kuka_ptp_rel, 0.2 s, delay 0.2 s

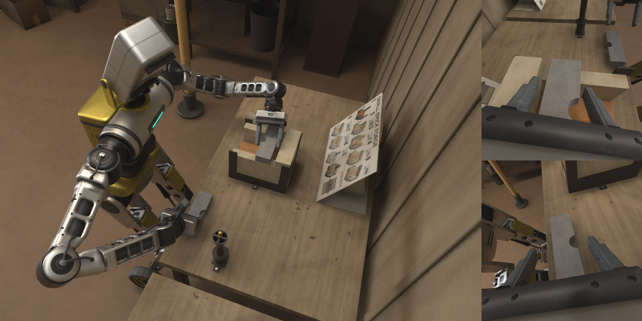R joints 79 85 -113 135 -63 31 -70, 263 -147 107, 3 79 -62, 100 -4 0, 83. L joints 31 42 -14 100 96 -87 112, 454 177 187, 10 -80 -59, -97 4 -23, 73. Torso joints 398. Base. Camera 583 -723 1193, -16 61 -78, 96 29 3

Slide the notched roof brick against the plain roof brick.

L: PTP_REL {A1 1.80, A2 -0.84, A3 -0.97, A4 -2.02, A5 -0.53, A6 -0.33, A7 -0.66}
